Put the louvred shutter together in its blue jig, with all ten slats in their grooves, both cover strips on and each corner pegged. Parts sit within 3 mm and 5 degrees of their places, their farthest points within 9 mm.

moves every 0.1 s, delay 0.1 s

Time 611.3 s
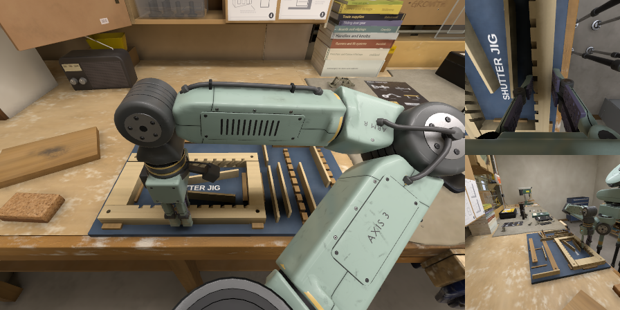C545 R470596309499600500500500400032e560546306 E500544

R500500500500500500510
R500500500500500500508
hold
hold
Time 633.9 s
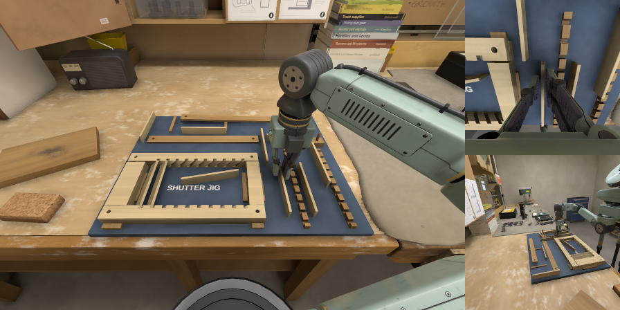C545 R529596339500600500600500501010e581550267 E500544

hold
hold
hold
hold
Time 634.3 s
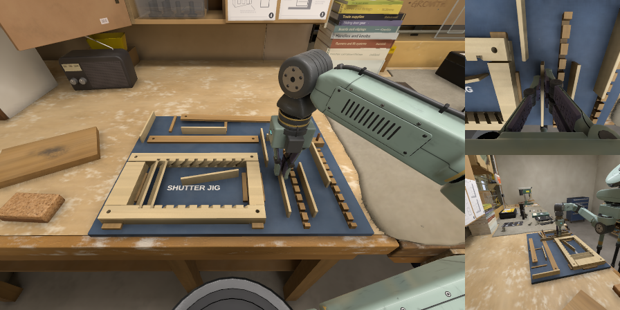C545 R529596339500600500600500501005e581550267 E500544

hold
R499493500e499495498
R496485500500500501500e497492500
R484478501500500506500e497494504
R470476502500500511500e498499510
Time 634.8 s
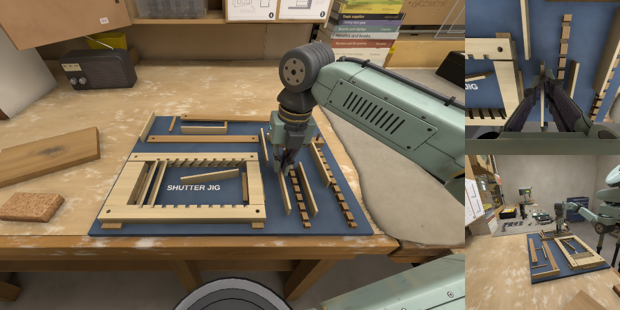C545 R528591339499600500600501500005e581548267 E500544

R458482502500500516500e499505513
R452490502500500518500e500512516
R450497502500500519500e501518517
R450499503500500519500e501519517
